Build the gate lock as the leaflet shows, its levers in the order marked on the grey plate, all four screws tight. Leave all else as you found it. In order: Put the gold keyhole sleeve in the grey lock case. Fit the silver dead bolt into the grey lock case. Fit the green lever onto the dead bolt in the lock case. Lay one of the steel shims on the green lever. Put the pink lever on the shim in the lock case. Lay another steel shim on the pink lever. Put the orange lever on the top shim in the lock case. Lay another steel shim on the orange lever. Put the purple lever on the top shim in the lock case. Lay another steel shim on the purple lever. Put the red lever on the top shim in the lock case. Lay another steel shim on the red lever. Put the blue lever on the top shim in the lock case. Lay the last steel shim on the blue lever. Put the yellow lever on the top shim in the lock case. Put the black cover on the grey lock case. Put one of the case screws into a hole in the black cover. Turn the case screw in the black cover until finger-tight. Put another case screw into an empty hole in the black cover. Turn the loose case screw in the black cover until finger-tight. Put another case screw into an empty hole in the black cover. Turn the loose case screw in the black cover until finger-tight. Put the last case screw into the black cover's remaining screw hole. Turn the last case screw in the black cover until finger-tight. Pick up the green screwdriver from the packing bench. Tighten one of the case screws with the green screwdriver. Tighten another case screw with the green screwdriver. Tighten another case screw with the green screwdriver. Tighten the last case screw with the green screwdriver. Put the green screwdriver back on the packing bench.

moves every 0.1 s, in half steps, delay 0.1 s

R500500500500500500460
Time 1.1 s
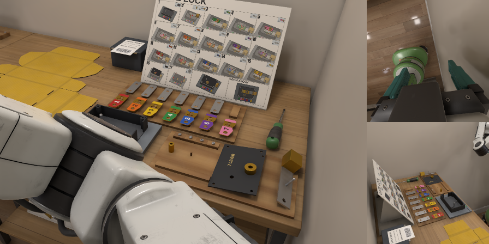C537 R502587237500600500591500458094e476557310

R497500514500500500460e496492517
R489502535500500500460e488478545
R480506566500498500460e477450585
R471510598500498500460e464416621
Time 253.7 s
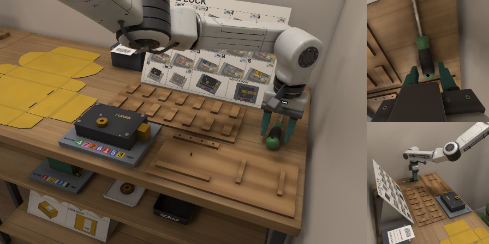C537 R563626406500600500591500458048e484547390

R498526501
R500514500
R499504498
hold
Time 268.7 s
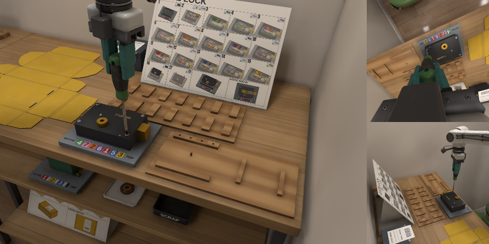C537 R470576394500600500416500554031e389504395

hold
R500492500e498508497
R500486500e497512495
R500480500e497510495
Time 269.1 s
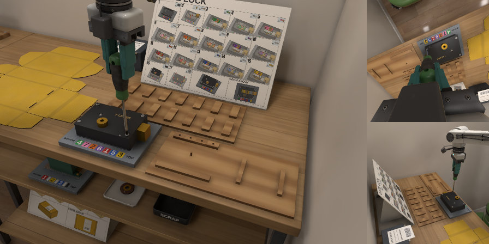C537 R470576394500600500416500554031e389505395

R498476501500498500500e496510493
R492476510500492500500
R483480522500484500500
R473488536500474500500
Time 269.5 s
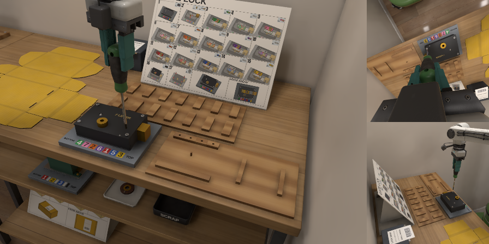C537 R469571395500600500414500551031e386506392

R465494545500468500500
R461498550500464500500
R461500550500464500500
R461500550501464502500
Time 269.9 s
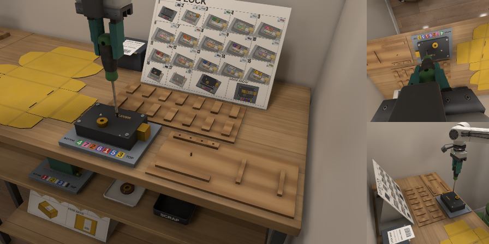C537 R463570404500600500405500532031e382505388

R462500552501464502500
R462500552500464500500
R461500550502464499500
R461500550503464501500
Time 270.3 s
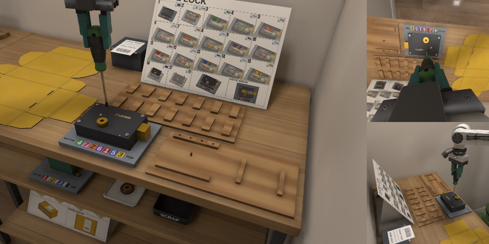C537 R454570416500600499400500503031e378506383

R465504545501468502500
R477514531500478500500
R488522515500482500500
R496516505500452500500e501514497
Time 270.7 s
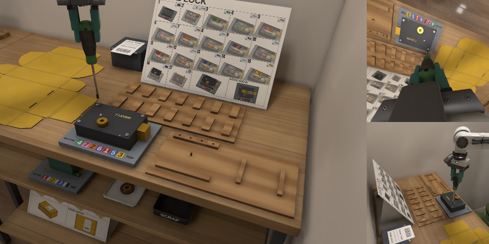C537 R447572424500600500402500482031e377508381

R499506503500412500500e500516496
R500500500500392500500
R501498497500390500500e501510497
R502498499501390502500
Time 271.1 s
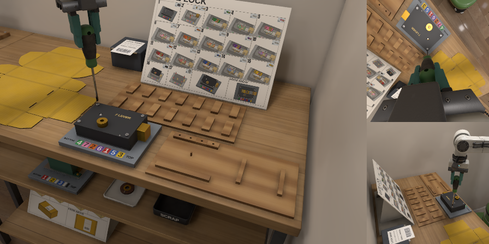C537 R447573425500600500431500428031e377511380

R500498500500390500500e503514498
R502500499500388500500
R500500500500388500500
R500500500500390500500
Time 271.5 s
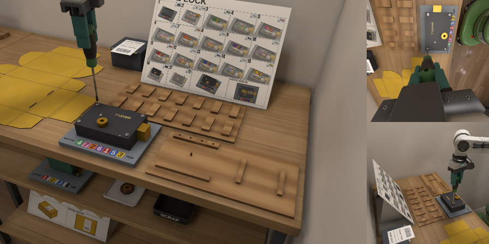C537 R447573425500600500505500400031e378516379

R500498500500390500500e506526494
R501500497500388500500
R500498500500388500500
R500500500500388500500e510532494
